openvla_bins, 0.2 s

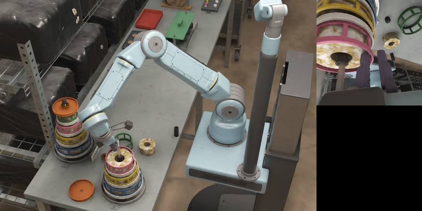R -164 154 1610, 28 58 76, -47 -61 64, 13. Base. Camera 1382, -3 -74 -68

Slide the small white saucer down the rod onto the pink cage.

128 123 124 128 128 128 46 128 128 128
